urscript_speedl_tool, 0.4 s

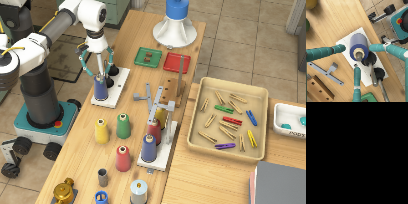R -173 1068 1076, 0 100 0, -27 0 96, 55, tips 0 -33 199, 30 18 199, -29 17 200. Base. Camera 1214, 2 75 66, 100 -3 0

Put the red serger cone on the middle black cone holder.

speedl(in_tool([-0.009, -0.211, -0.045, 0.00, 0.00, 0.00]), a=5)
rq_move(164)
set_thumb([0.000, -0.002, 0.001])
set_index([0.000, 0.000, 0.000])
set_middle([0.000, 0.000, 0.000])
set_base([0.000, 0.000, 0.000])
